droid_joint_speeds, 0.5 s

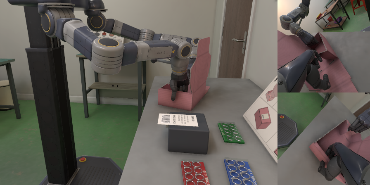R joints 32 72 -85 72 85 -76 -49, 523 -126 826, -1 -31 -95, 6 95 -31, 2, tips 21 34 105, 19 56 103, 6 46 63, -10 43 56, -22 42 51. L joints 19 73 -75 30 114 -86 -108, 595 108 836, 8 -18 -98, 37 92 -14, 29, tips 16 -16 107, 16 -77 107, 6 -44 74, -10 -40 66, -22 -39 60. Torso joints 534. Base. Camera 509 -1001 1158, -15 94 -32, 99 16 -1

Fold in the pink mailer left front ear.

[0.00, -0.02, -0.01, -0.02, 0.01, -0.01, -0.10, 1.00, 0.000, 0.000, 0.000, 0.000, 0.000, 0.000, 0.000, 0.000, 0.000, 0.000, 0.000, 0.000, 0.000, 0.000, 0.000, 0.54, -0.20, -0.18, 1.06, -0.18, 0.48, 0.71, 0.69, 0.000, 0.000, 0.000, 0.001, -0.002, 0.002, 0.000, 0.000, 0.000, 0.000, 0.000, 0.000, 0.000, 0.000, 0.000, 0.001, 0.000, 0.000, 0.000]
